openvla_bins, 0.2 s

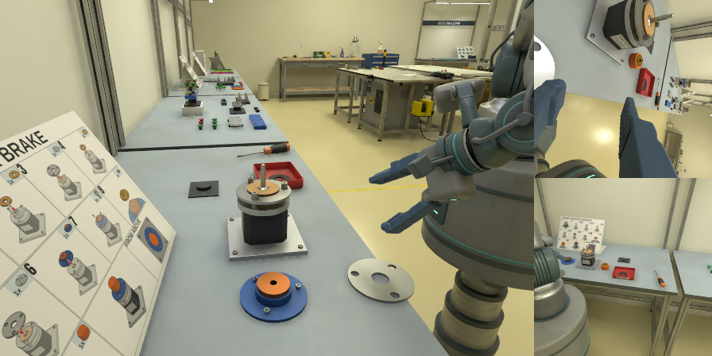R 204 8 587, -48 28 83, -5 -96 29, 73. Base. Camera 376, 0 -92 -38

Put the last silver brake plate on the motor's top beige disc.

145 145 118 152 81 109 206 128 128 128
